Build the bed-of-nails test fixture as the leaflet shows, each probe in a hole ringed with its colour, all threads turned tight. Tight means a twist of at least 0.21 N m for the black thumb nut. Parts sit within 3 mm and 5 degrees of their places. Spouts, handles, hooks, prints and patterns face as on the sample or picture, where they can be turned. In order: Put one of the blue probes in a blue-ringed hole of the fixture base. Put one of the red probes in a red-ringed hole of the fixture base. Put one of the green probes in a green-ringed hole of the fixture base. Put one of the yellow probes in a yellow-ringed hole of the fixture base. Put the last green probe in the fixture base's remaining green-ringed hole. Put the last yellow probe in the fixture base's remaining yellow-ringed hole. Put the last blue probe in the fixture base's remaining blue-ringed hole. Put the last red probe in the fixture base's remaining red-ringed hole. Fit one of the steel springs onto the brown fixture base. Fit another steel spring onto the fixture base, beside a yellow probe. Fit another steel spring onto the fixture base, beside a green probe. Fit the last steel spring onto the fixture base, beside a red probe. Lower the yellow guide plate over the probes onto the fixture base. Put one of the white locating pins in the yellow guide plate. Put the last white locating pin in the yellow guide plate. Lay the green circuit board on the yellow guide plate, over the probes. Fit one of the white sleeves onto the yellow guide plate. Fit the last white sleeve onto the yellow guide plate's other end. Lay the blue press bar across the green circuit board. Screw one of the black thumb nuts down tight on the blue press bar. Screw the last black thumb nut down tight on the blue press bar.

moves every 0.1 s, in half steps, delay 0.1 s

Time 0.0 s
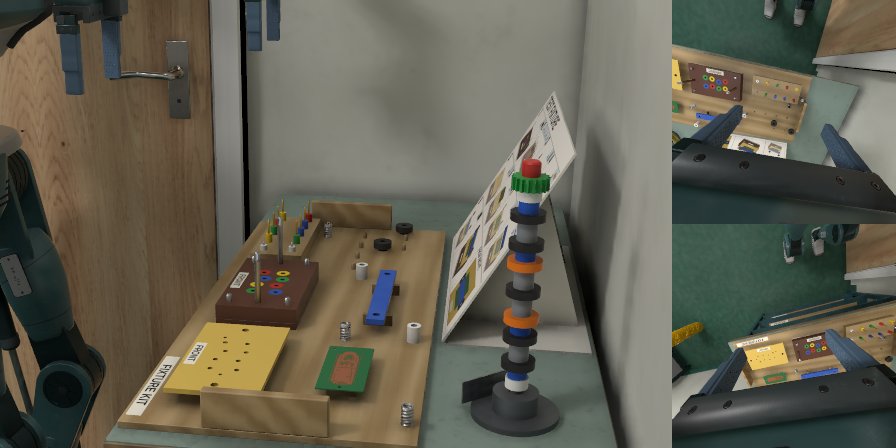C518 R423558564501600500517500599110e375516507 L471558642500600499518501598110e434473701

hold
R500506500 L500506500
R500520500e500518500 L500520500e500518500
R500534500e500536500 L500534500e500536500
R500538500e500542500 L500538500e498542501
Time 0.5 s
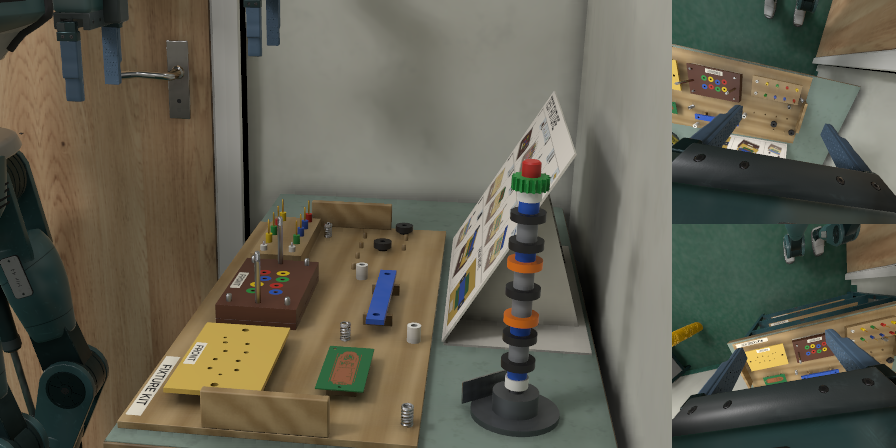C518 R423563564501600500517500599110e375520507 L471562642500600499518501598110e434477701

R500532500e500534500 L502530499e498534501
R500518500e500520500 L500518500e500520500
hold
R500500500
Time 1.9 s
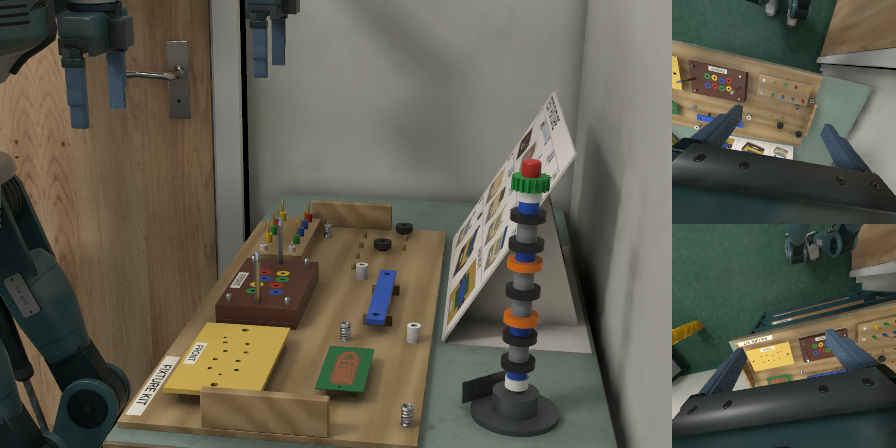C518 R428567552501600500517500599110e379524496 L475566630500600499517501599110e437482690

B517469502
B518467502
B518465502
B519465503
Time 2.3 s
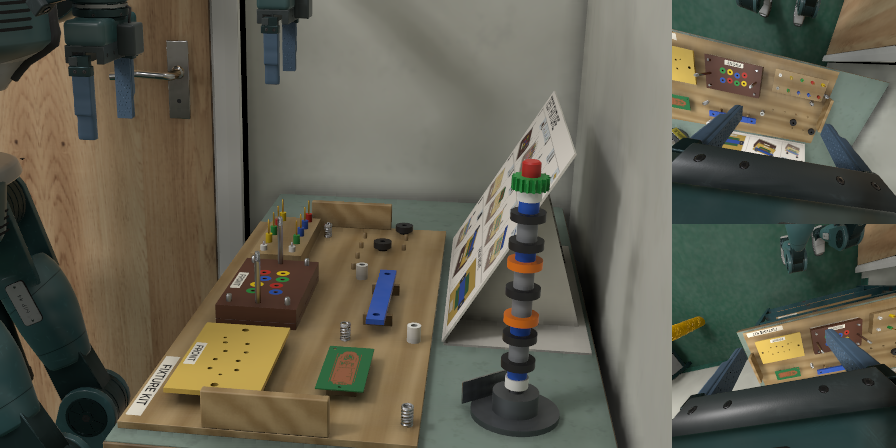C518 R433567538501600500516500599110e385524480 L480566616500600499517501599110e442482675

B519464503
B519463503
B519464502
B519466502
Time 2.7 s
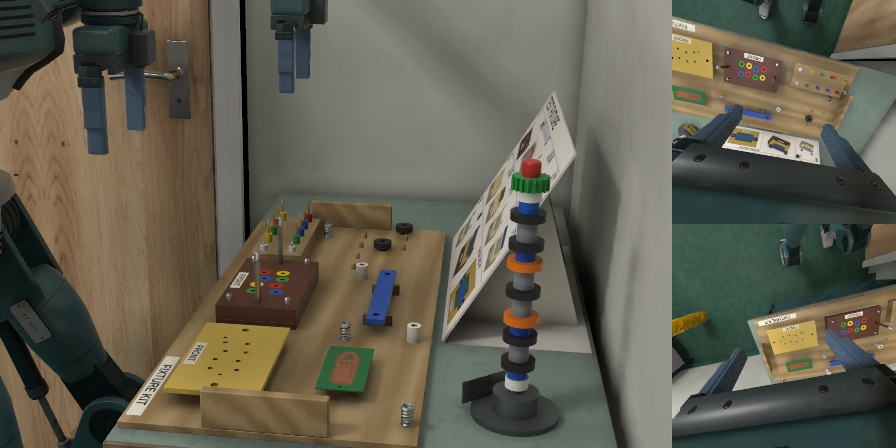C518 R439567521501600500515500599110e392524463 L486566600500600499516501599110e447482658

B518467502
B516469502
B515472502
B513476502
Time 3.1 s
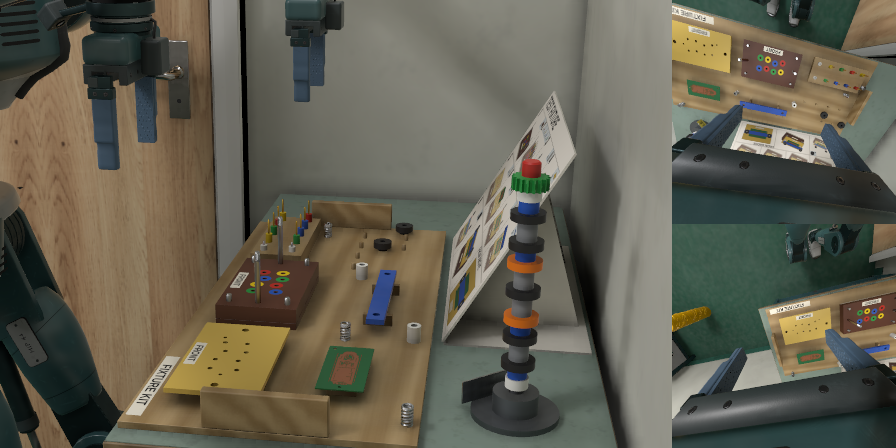C518 R445567506501600500515500599110e399524448 L491566586500600499515501599110e452482644

B511480502
B509483501
B506488501
B504492501
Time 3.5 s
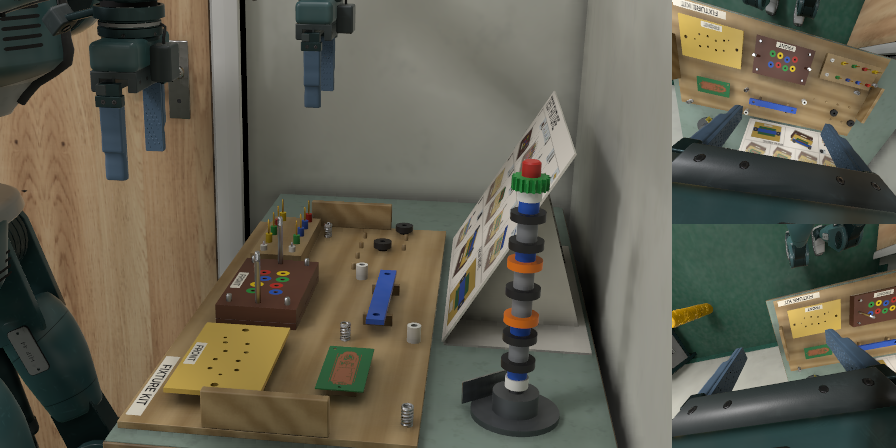C518 R448567499501600500514500599110e402524440 L494566578500600500515500599110e455482636

hold
hold
hold
hold
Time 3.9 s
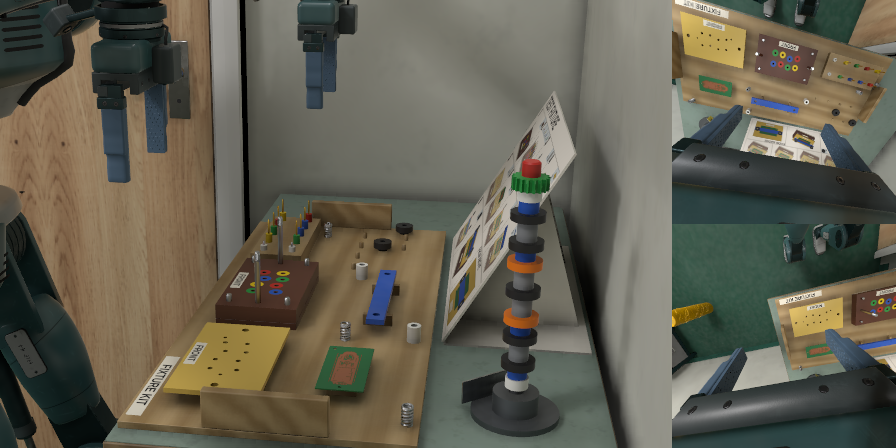C518 R449567498501600500514500599110e402524440 L494566578500600499515501599110e455482636

hold
E501499
E516491
E542477
E566464
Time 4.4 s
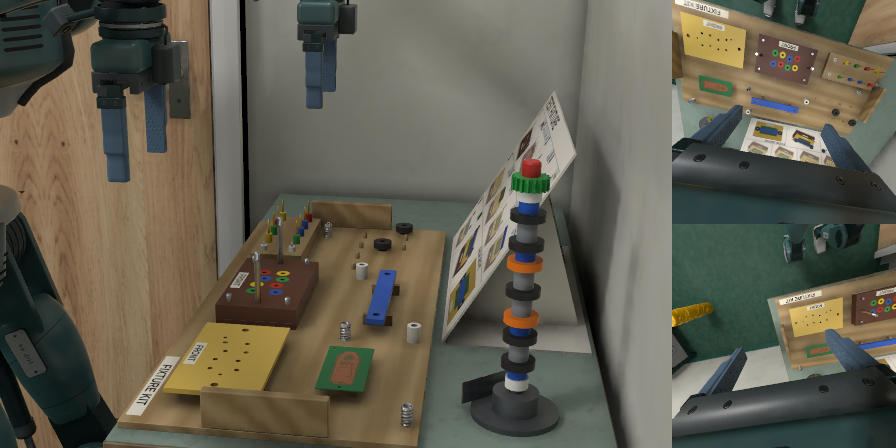C518 R449567498501600500514500599110e402524440 L494566578500600499515501599110e455482636

E573461
E555470
hold
hold
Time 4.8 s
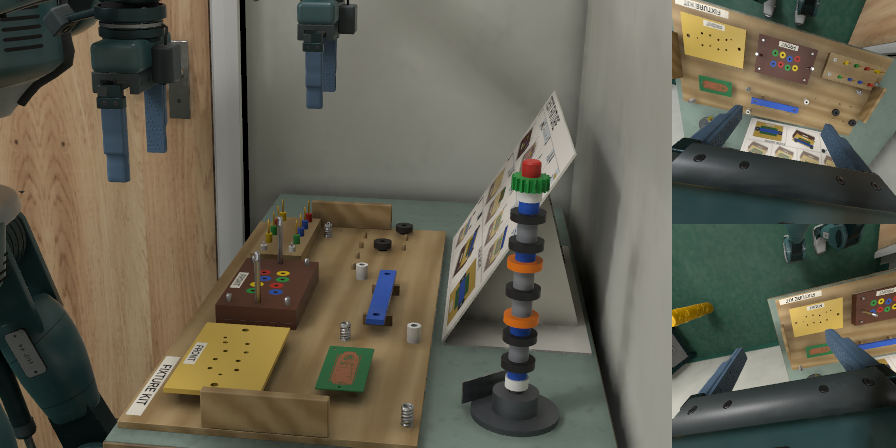C518 R449567498501600500514500599110e402524440 L494566578500600499515501599110e455482636

hold
hold
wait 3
R500500502
R500502506504502500500
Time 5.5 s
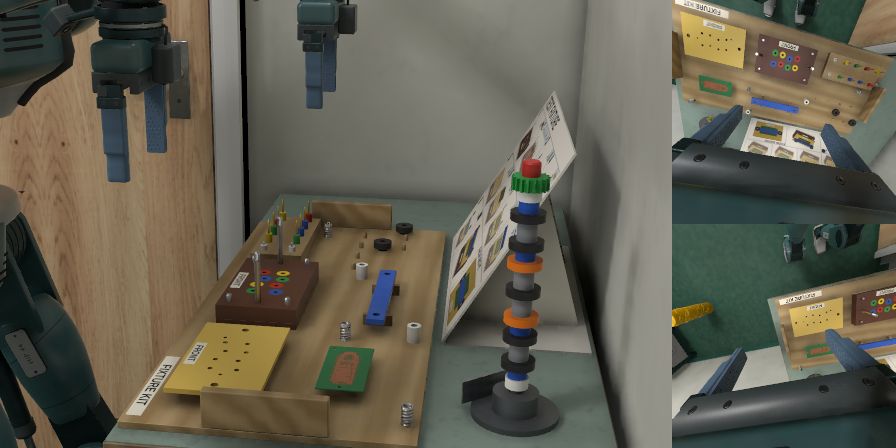C518 R449567498501600500514500599110e403524440 L494566578500600499515501599110e455482636

R499502516510504502500
R497504524514508503500
R495504534520512503500
R496502544526514505500
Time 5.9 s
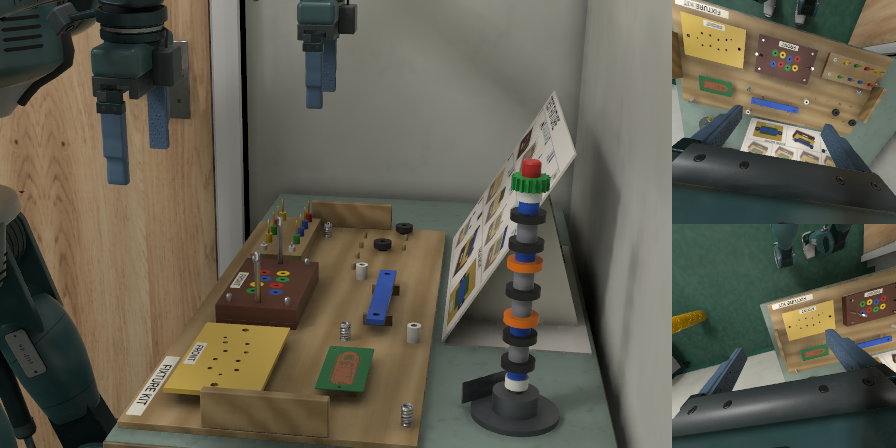C518 R448568503499599511520489597110e402525439 L494566578500600499515501599110e455482636

R496500552530518507500
R496496560536522509500
R495488568541526512500
R497480572545532516500
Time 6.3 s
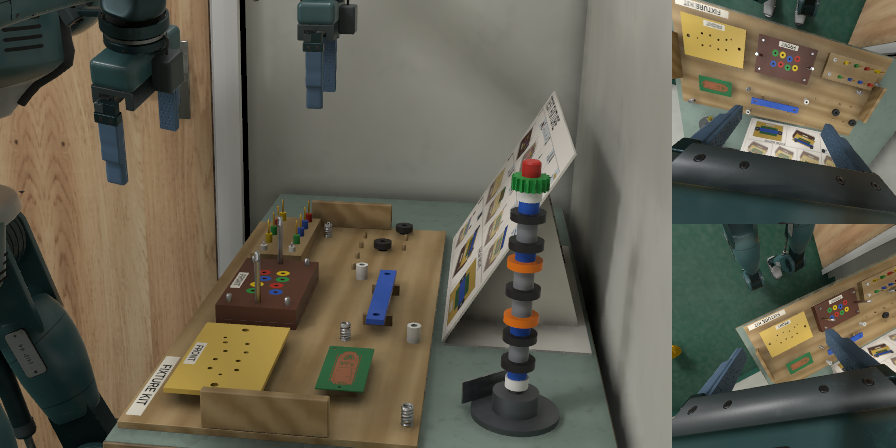C518 R447567517497593537537466587110e401528439 L494566578500600499515501599110e455482636

R503472574549536520500
R507460574553540524500
R515450571557544530500
R525440565559548534500
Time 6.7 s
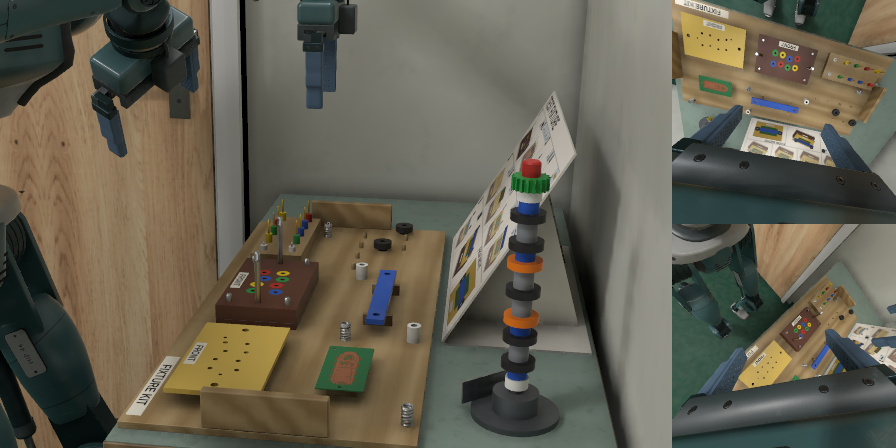C518 R449558533498570571567448553110e400531439 L494566578500600499515501599110e455482636

R536432555562552540500
R546426540564556546500
R559424524564556552500
R572426503566558555500
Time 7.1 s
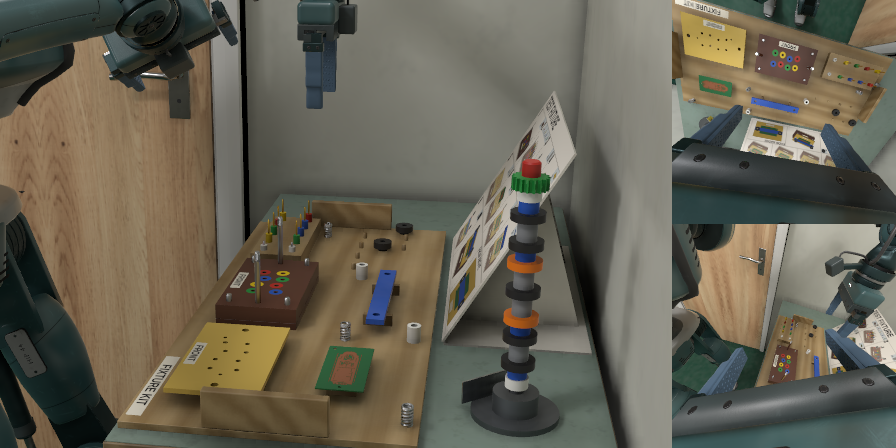C518 R459542542516531594594465496110e397534438 L494566578500600499515501599110e455482636

R585436481566560559500
R595446460569562563500
R596464440569562565500
R597484422573562569500
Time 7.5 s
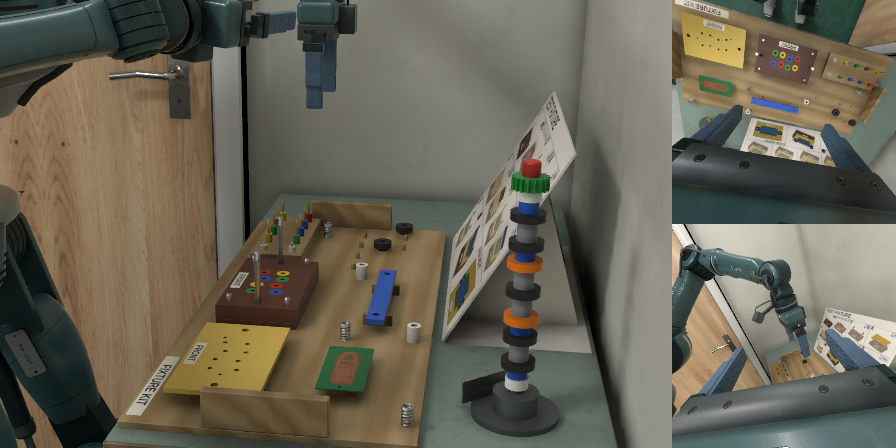C518 R479531534552499585582526450110e394536437 L494566578500600499515501599110e455482636

R591504410573562571500
R578524407575560573500
R559544412575558571500
R543564418577556573500
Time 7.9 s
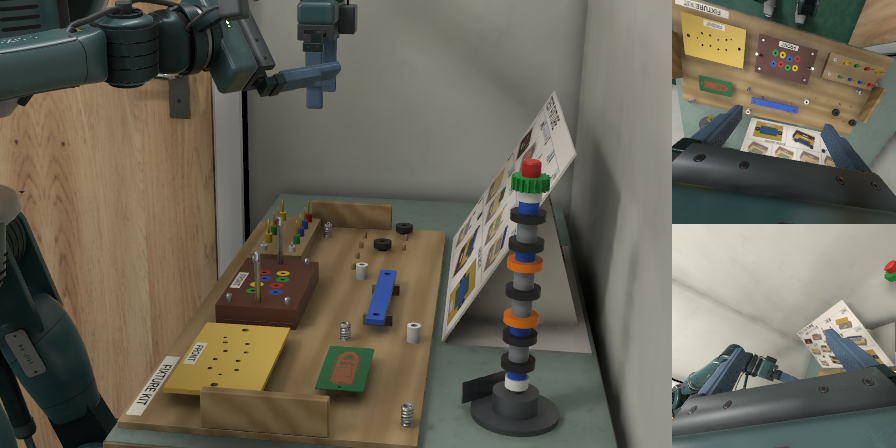C518 R496536514586499551526587458110e391541437 L494566578500600499515501599110e455482636

R523580427575554573500
R503598436571554573500
R484610445567554571500
R464614453561554572500e498518504
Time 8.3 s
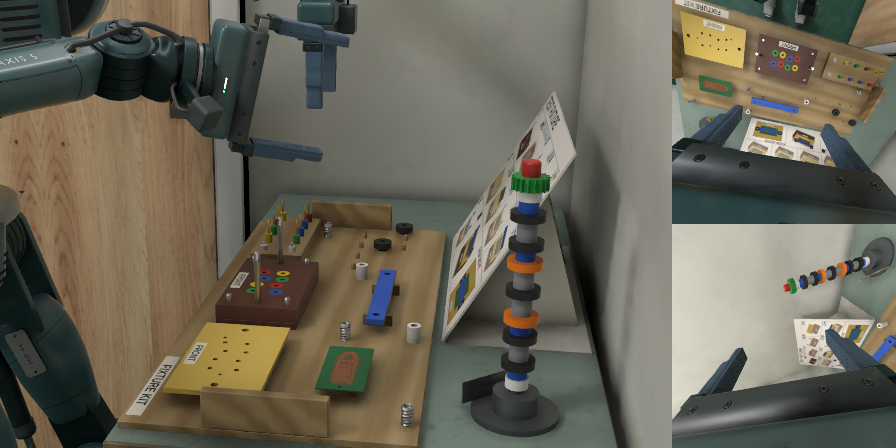C518 R497557499593531520466593514110e390544438 L494566578500600499515501599110e455482636

R447614464551554570500e498520502
R429610475545552568500e498518504
R419596481537548565500e496518504
R409588488531544563500e496514504
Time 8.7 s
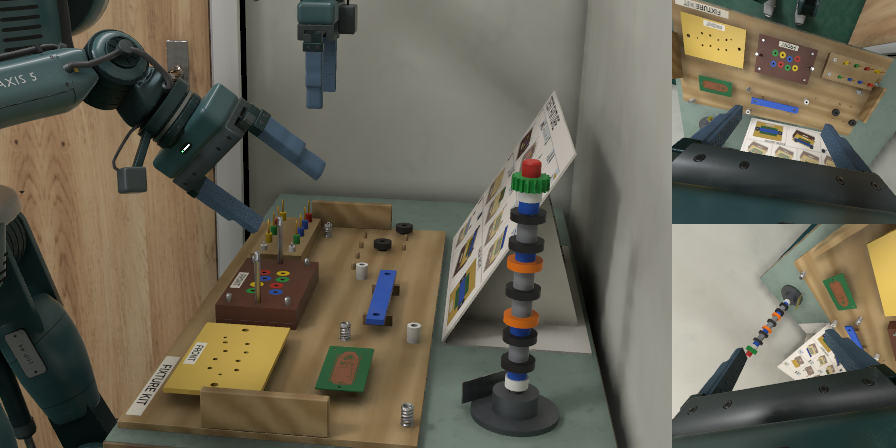C518 R480583493567574504442549565110e389548438 L494566578500600499515501599110e455482636

R404576494522542561500e496514500
R404560496516538555500e498514504
R408546500512532550500e496512502
R414534499508528546500e496508500
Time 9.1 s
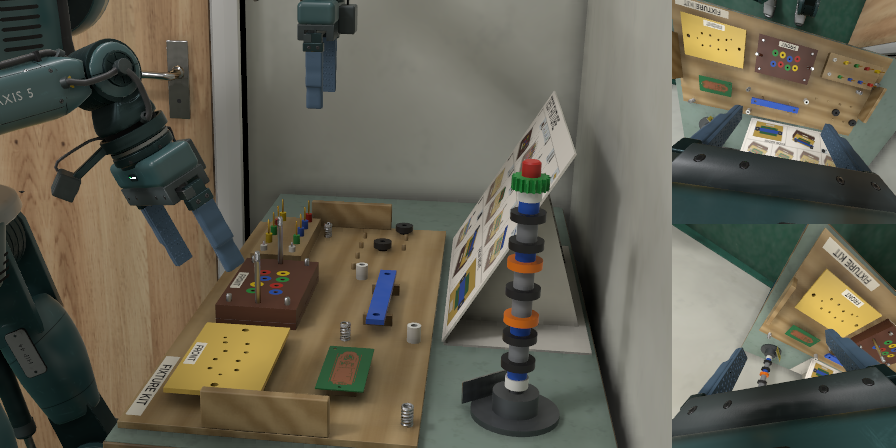C518 R459595492533595501450516585110e388550439 L494566578500600499515501599110e455482636

R422524499506524542500e498510502
R432518501503520536500e498510502
R442512500501516528500e496508502
R452506500499512524500
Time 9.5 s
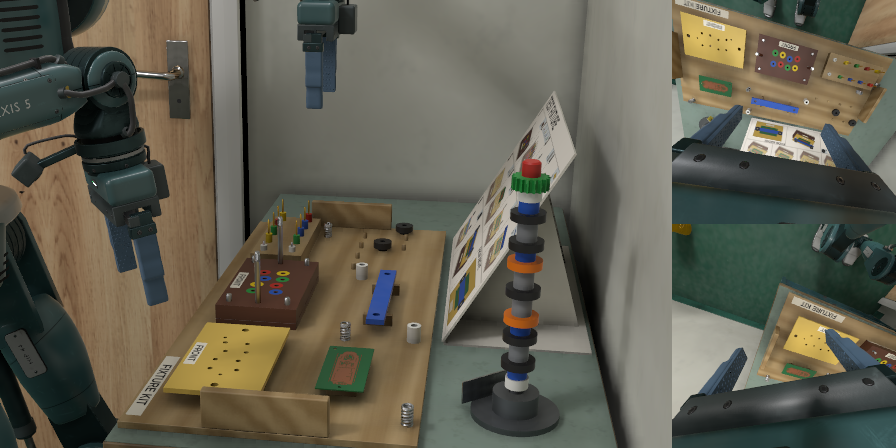C518 R446599492510599501459504591110e387552439 L494566578500600499515501599110e455482636

R464504499499508518500
R478502499500504512500
R486502499500502508500
hold
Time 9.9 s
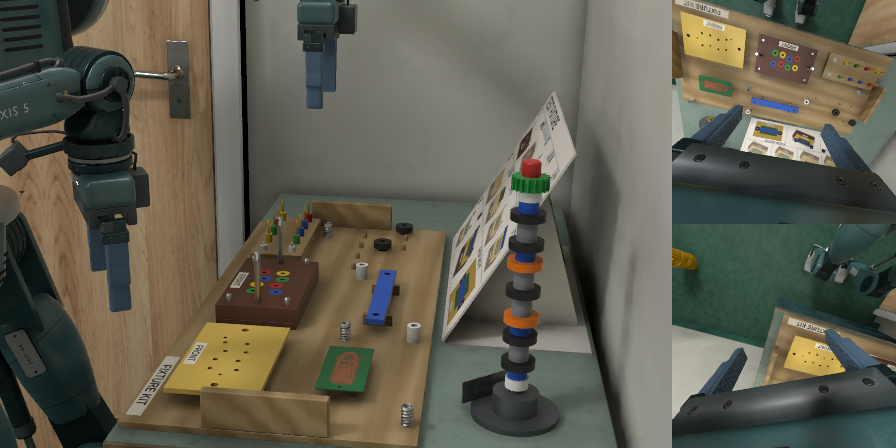C518 R440599492500600500463500593110e387552439 L494566578500600499515501599110e455482636

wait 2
L498500498
L494504488494496502500
L487508472486490507500
L480512457478486511500
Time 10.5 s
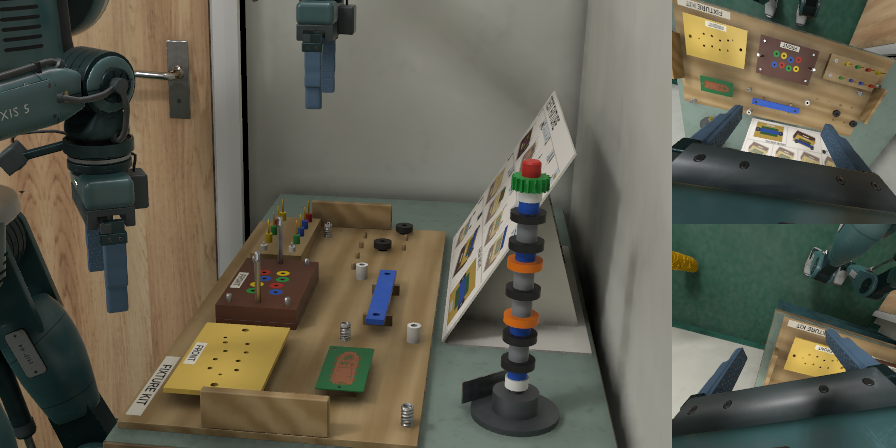C518 R440599492500600500463500593110e387552439 L493567576499600496512504599110e456483636

L472514439471478515500
L465510423465470519500
L458504412459464526500
L458492406453456534500
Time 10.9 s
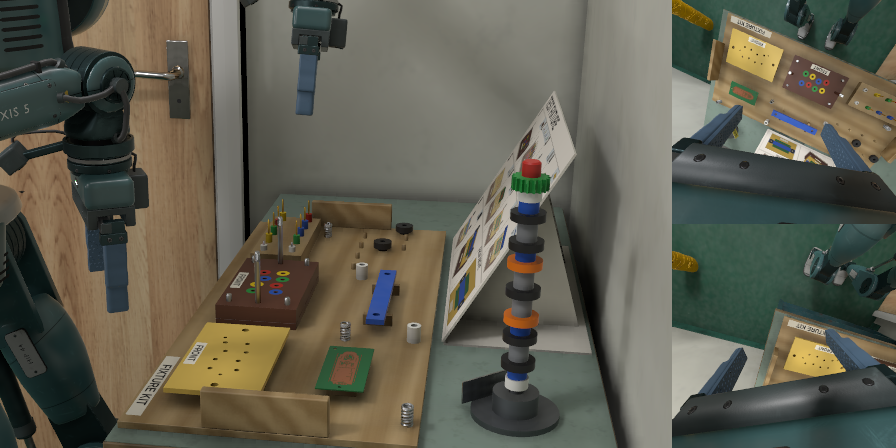C518 R440599492500600500463500593110e387552439 L486569561489595472491527596110e460489639

L460476402450448544500
L466460399446440554500e525564535
L478442405444434564500e524574539
L497428420445430574500e520576539
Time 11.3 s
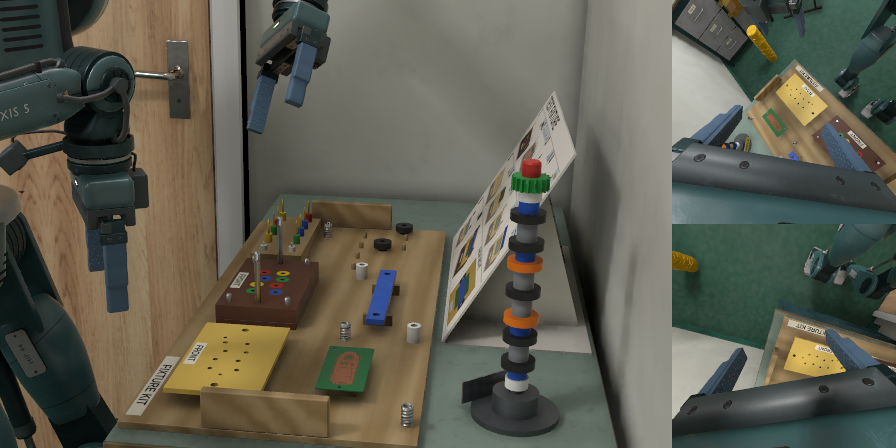C518 R440599492500600500463500593110e387552439 L478562540479570432442547567110e465502645

L520418437447424586500e514578541
L544414460448422598500e508582546
L570420487448420606500e502586546
L593436518448420614500
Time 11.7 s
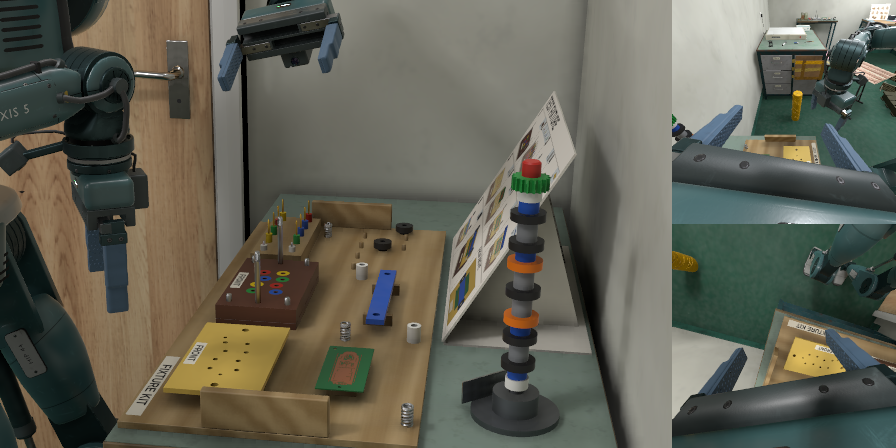C518 R440599492500600500463500593110e387552439 L485545528495526404400503506110e467519654

L606460548449424618500
L615490576449424624500
L612522600449424624500
L599552620449424624500e464572551
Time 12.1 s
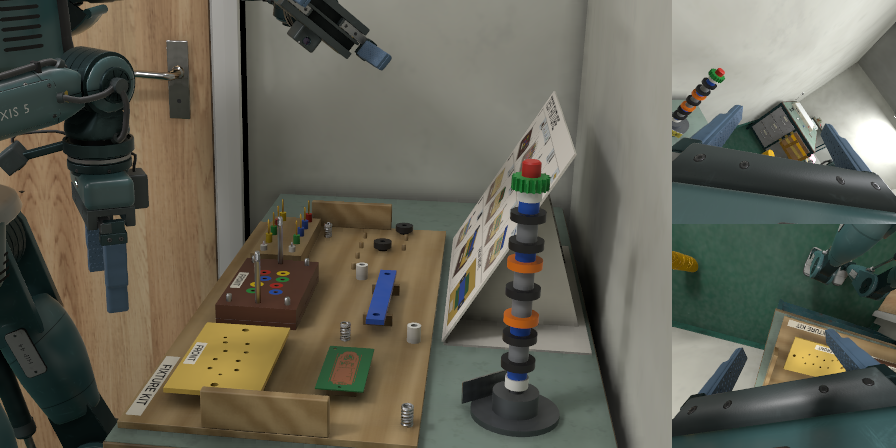C518 R440599492500600500463500593110e387552439 L508539541541506409448419472110e463537664

L579580633451424620500e458564552
L551598638454426614500e456560544
L524614643456424612500e450554546
L496620640462424604500e450542542
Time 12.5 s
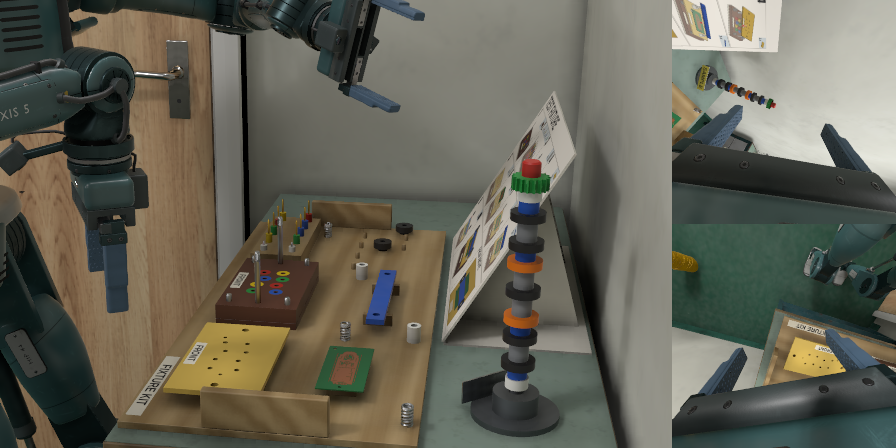C518 R440599492500600500463500593110e387552439 L523558571571531437543410505110e452550675

L467618635468426597500e448534540
L445608626475428589500e448526540
L427598617481430581500e451520532
L414584607489432574500e453514532
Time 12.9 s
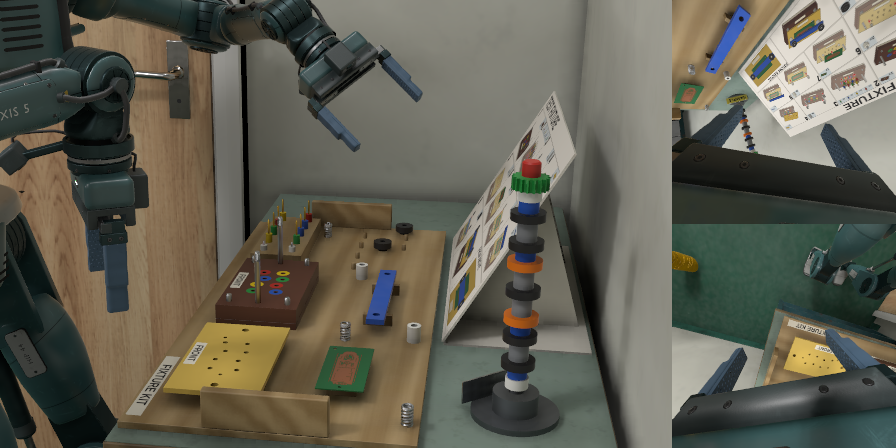C518 R440599492500600500463500593110e387552439 L514583600562570465574463557110e441556684

L406566598495438568500e457506528
L405550586500444560500e461502526
L407538578504448554500e465500521
L413526567508456546500e469498519
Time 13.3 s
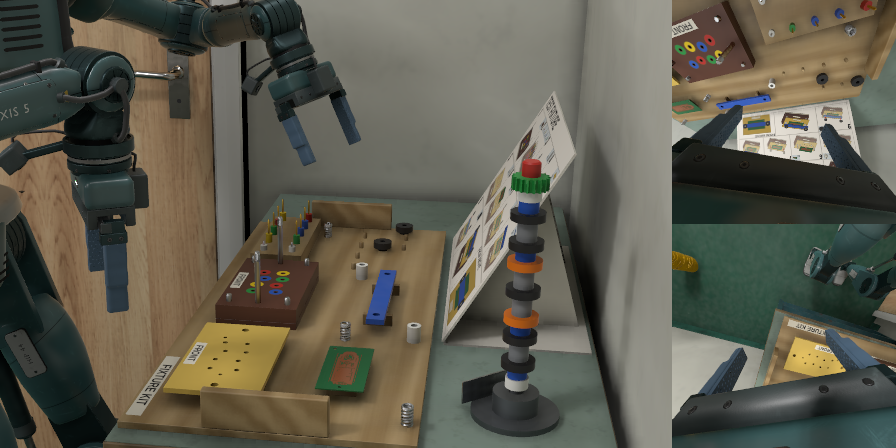C518 R440599492500600500463500593110e387552439 L493596621532593485548498588110e431556690

L424516555509464538500e475496515
L434510547509468532500e478496513
L447504536509476524500e484496509
L459500528507482520500e488498506
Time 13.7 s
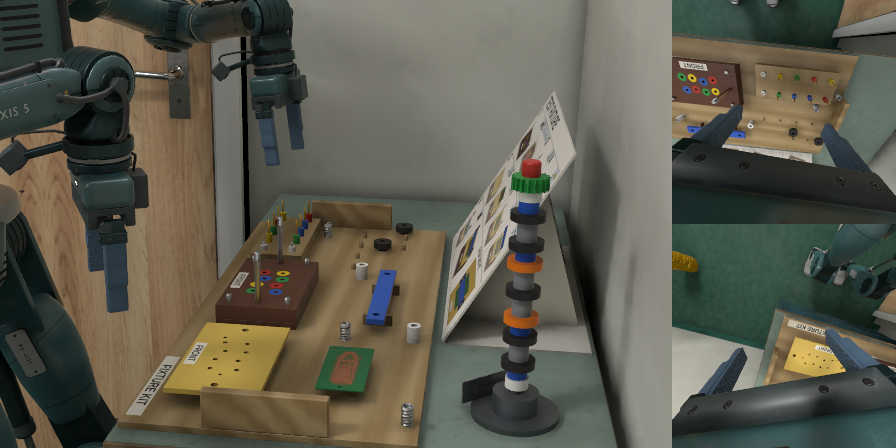C518 R440599492500600500463500593110e387552439 L477600633508600496523502597110e426555693

L473500519507488514500e494498504
L486500509504494506500e498500502
L496500502
hold
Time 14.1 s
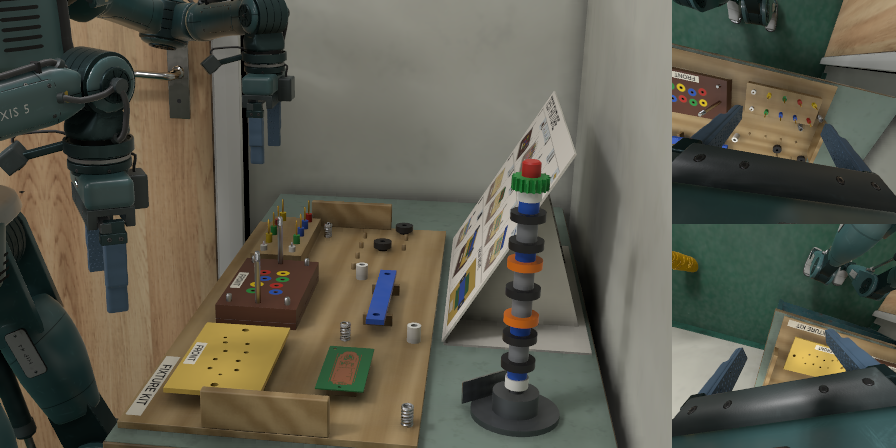C518 R440599492500600500463500593110e387552439 L472599637500600500515500599110e425555694

L500500500
hold
L502498500500500500460
L506496498500500502460
L512498498500500500460
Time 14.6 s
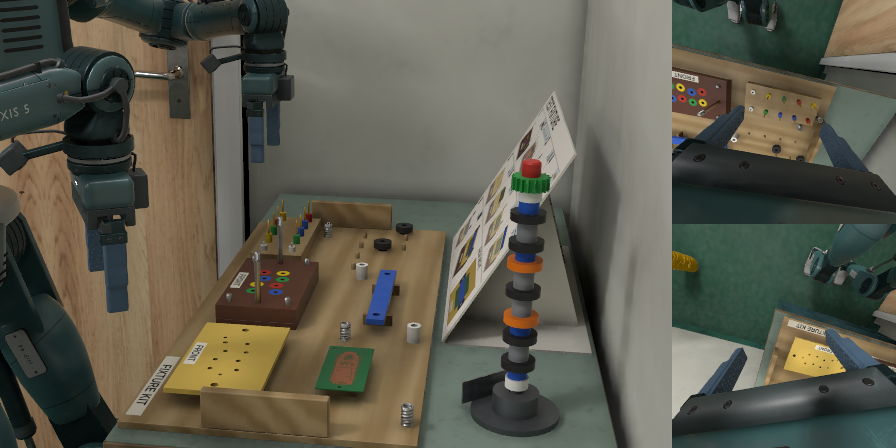C518 R440599492500600500463500593110e387552439 L472599636500600500515500599096e425555694

L528520497500500500460
L544544494500500500460
L558562490500500500460
L560566490500500500460
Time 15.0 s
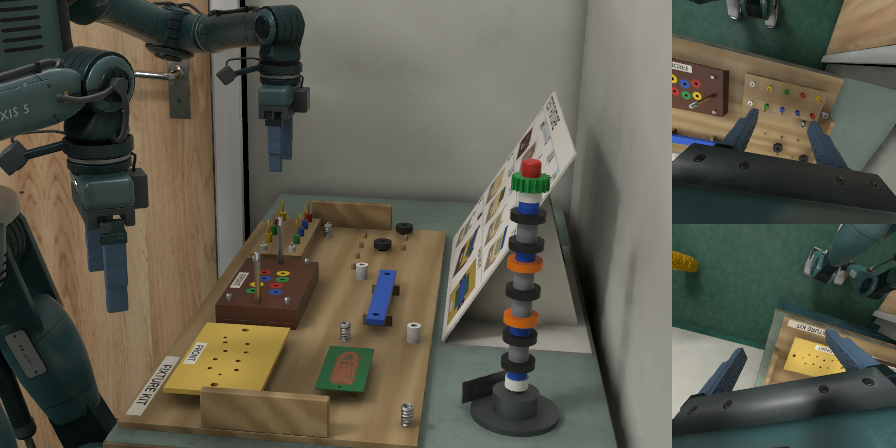C518 R440599492500600500463500593110e387552439 L481607635499600500515500599060e430562689

L550564492500500500460
L536556495500500498465
L520542497
L508526500
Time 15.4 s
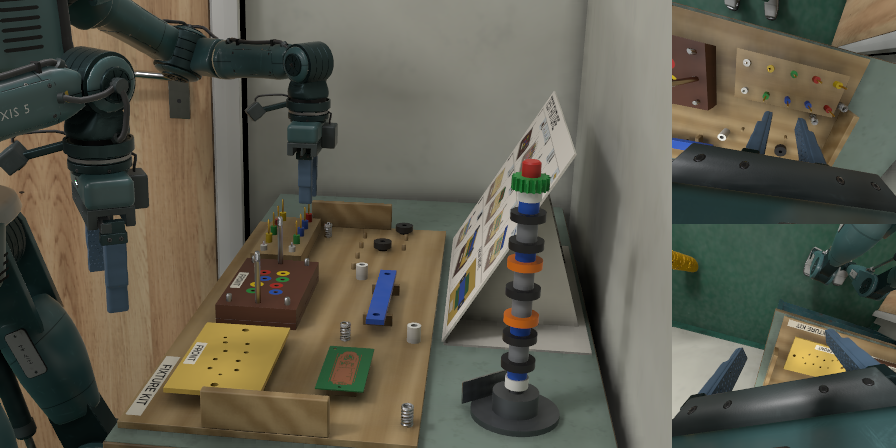C518 R440599492500600500463500593110e387552439 L489620634499600500515500599024e433568683

L502512500
hold
L500500500
hold
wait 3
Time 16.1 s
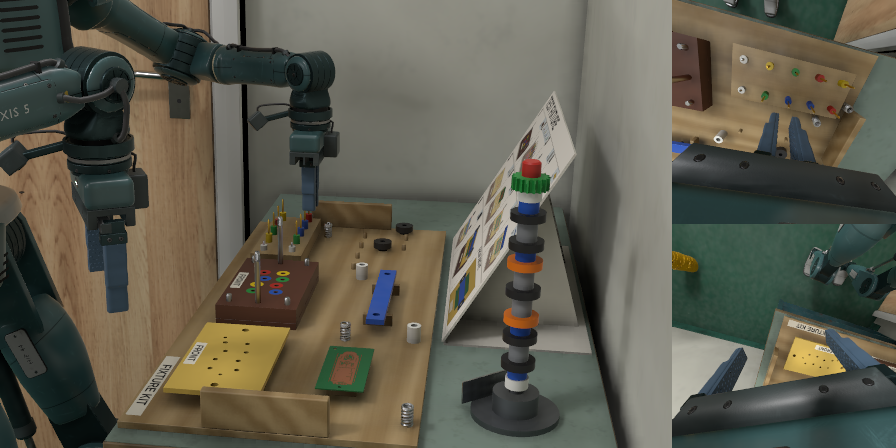C518 R440599492500600500463500593110e387552439 L489621634500600500515500599016e433568683

L492508502
L486518505
L482528507
L482534507
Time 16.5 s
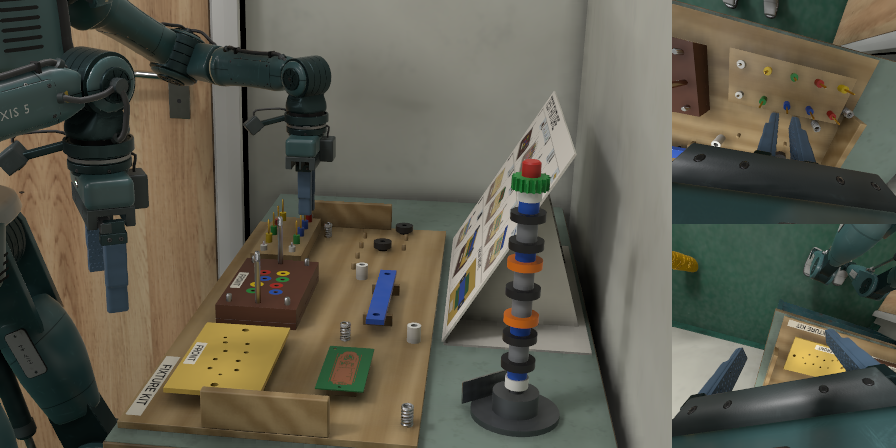C518 R440599492500600500463500593110e387552439 L487625635500600500515500599016e431569684

L488530504
L496520500
L500510500
hold
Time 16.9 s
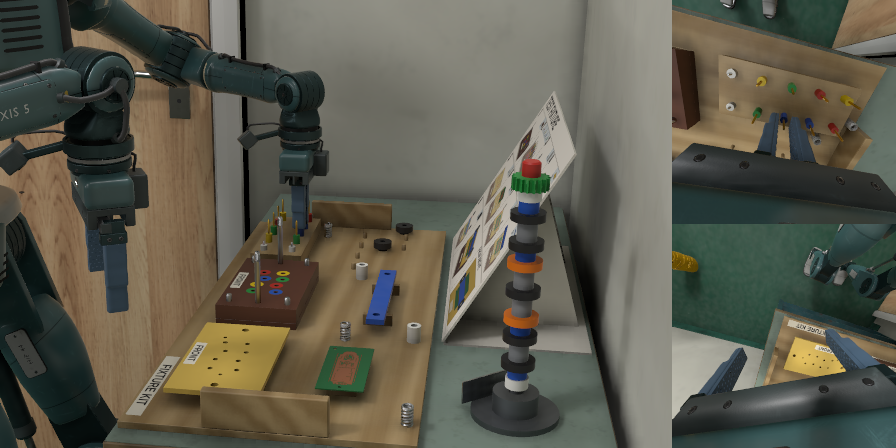C518 R440599492500600500463500593110e387552439 L485630635500600500515500599016e429570684

hold
L500500500500500500484
hold
hold
hold
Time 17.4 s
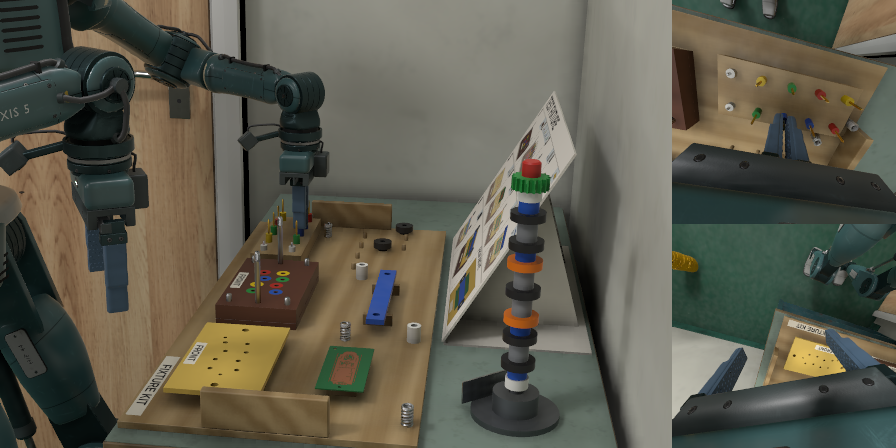C518 R440599492500600500463500593110e387552439 L485630635500600500515500599002e429570684

hold
hold
L500482500
L500464498
L496450488
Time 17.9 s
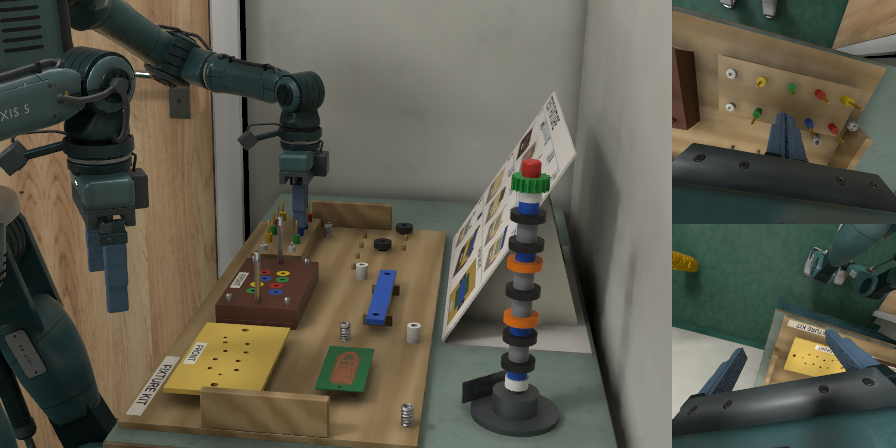C518 R440599492500600500463500593110e387552439 L486627635500600500515500599002e429568685

L487448472
L476464445
L463488419
L458498410
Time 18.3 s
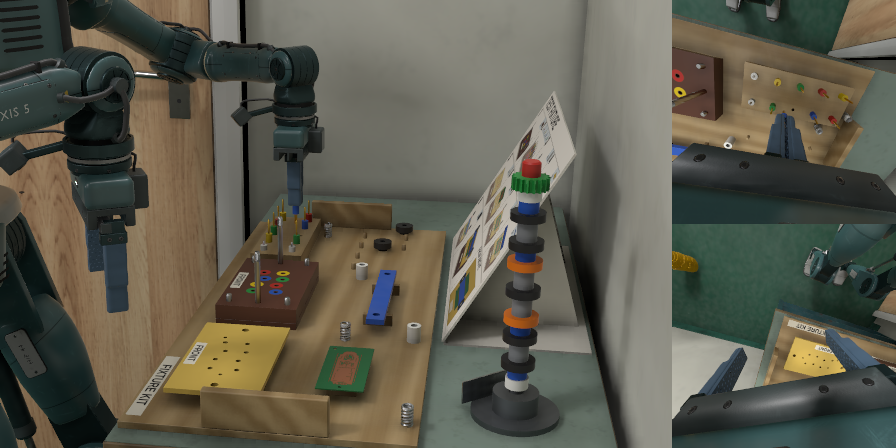C518 R440599492500600500463500593110e387552439 L481618626500600500515500599002e433571681

L458500408
L462500405
L468500403e538524436
L484500401e556500436
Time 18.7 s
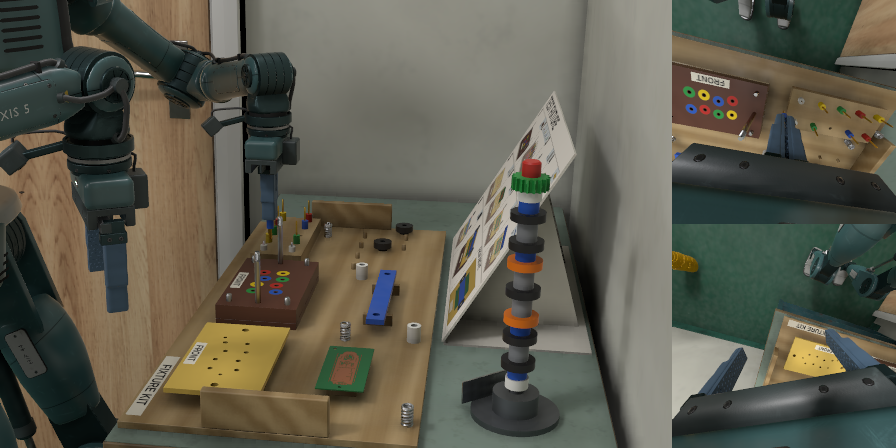C518 R440599492500600500463500593110e387552439 L473618605500600500515500599002e440578668

L500500402e561494428
L518500403e553502416
L528500405500500500500
L529500413
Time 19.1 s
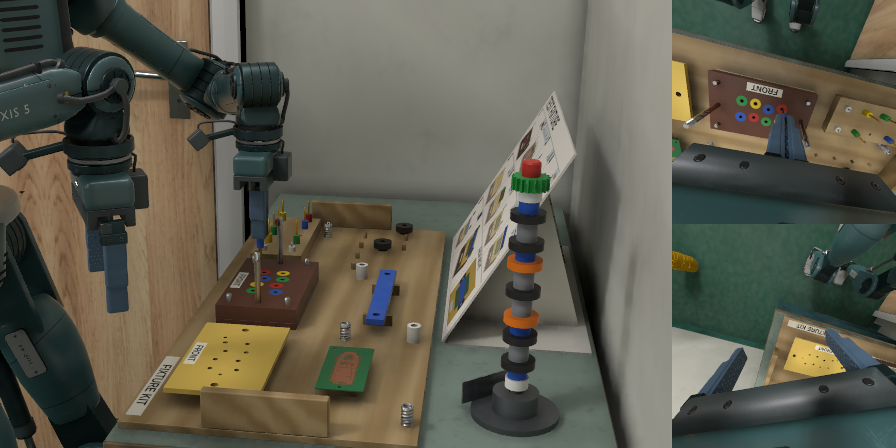C518 R440599492500600500463500593110e387552439 L474618583500600500515500599002e452578650

L525502425
L518508451
L509516478
L504514494
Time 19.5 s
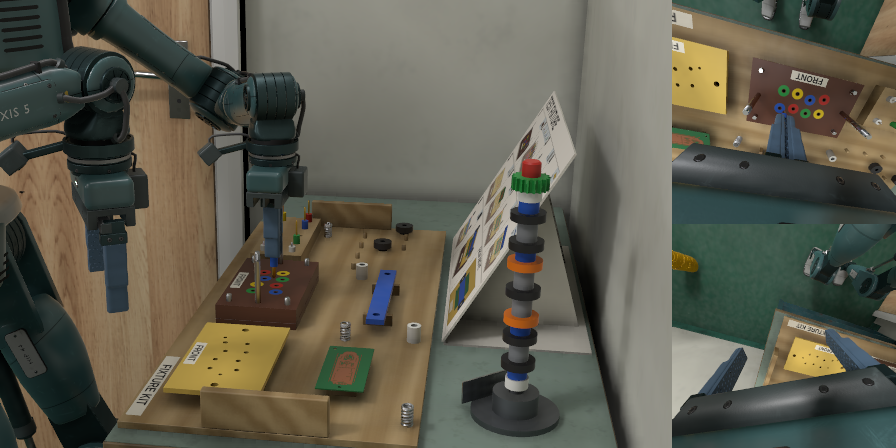C518 R440599492500600500463500593110e387552439 L479619569500600501515500599002e455579639

L500510498
hold
L500502500
hold
